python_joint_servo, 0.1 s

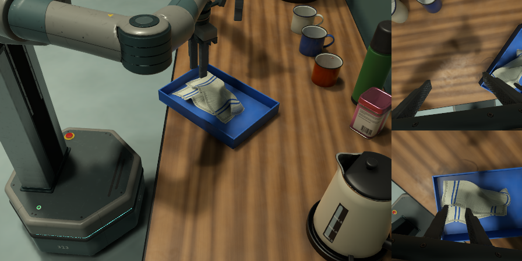R joints 93 26 -97 109 -90 84 45, 553 -71 887, 0 0 -100, 60 -80 0, 42. L joints 94 26 -82 86 93 -100 60, 665 128 996, 0 0 -100, 0 -100 0, 128. Torso joints 653. Camera 633 -1077 1624, -6 71 -70, 100 8 0
right.servo_j([1.621, 0.456, -1.690, 1.895, -1.568, 1.462, 0.793])
right.gripper.move(0.042)
left.servo_j([1.637, 0.457, -1.430, 1.502, 1.616, -1.743, 1.054])
left.gripper.move(0.128)
torso.move(0.653)

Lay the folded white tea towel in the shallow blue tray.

right.servo_j([1.617, 0.456, -1.689, 1.893, -1.570, 1.462, 0.553])
left.servo_j([1.635, 0.458, -1.431, 1.503, 1.615, -1.742, 1.054])
torso.move(0.654)
